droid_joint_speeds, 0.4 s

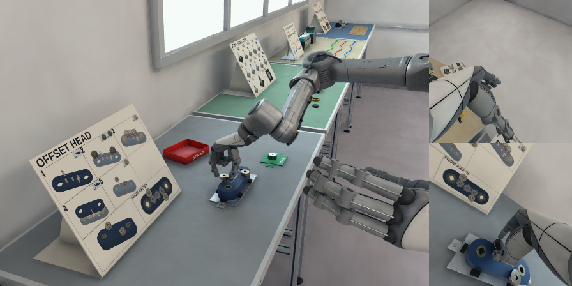R joints 78 37 -89 104 41 -79 104, 684 -34 59, 2 -1 -100, 99 -16 3, 16, tips 15 28 134, 17 74 135, 7 47 80, -11 43 71. L joints -19 38 71 117 -78 44 -134, 339 582 419, 83 -54 11, -50 -82 -29, 104, tips 9 10 133, 25 -112 135, 6 -113 135, -11 -113 131. Torso joints 713. Base. Camera 349 1083 654, 29 -88 -39, -95 -31 1

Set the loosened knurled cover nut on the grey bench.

[0.00, 0.00, 0.00, 0.00, 0.00, 0.00, 0.00, 0.91, 0.002, 0.012, 0.000, 0.000, -0.009, 0.000, 0.000, 0.000, 0.000, 0.000, 0.000, 0.000, 0.00, 0.00, 0.00, 0.00, 0.00, 0.00, 0.00, 0.00, 0.000, 0.000, 0.000, 0.000, 0.000, 0.000, 0.000, 0.000, 0.000, 0.000, 0.000, 0.000, 0.000, 0.000, 0.000, 0.000]
